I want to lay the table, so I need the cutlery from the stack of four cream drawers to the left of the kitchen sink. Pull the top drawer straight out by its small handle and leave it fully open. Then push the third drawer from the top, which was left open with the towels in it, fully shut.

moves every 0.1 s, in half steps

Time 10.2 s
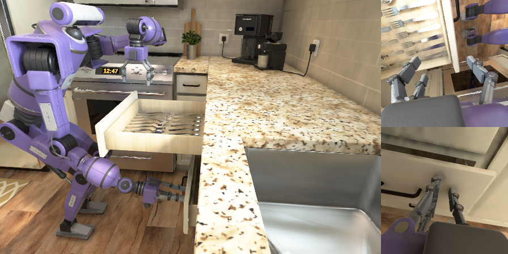C524 R489678462598518495494505400025e356628484 L433565537496600500401496509119e446518619

R586500492e590488494 L554488547499498494509
R568500494 L539492535501498494500
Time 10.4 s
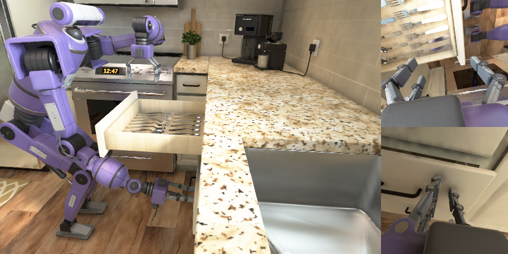C524 R499678461598518495494505400025e366627484 L439564543498600499400498509126e443518626

R552500495 L526494522
R538500497
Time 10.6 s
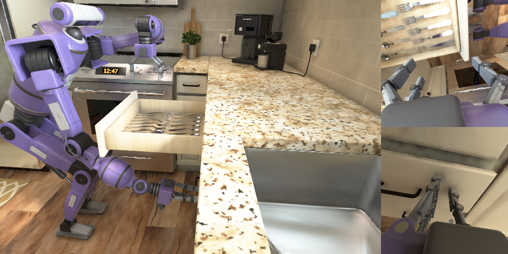C524 R505678461598518495494505400025e373626483 L442563545499600500400499509128e442518628

R532500497 L504500502
R528500498
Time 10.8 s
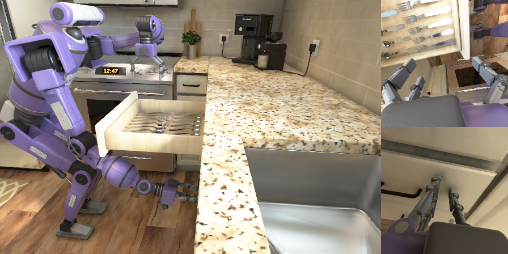C524 R508678461598518495494505400025e378624483 L442563546499600500400499509128e442518628

R524502498
R514502499
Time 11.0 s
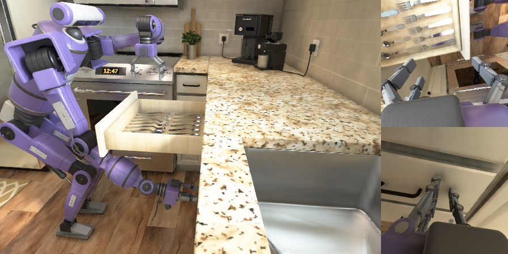C524 R511678461598518495494505400025e381623483 L442563546500600500400500509128e442518628

L500500500
hold
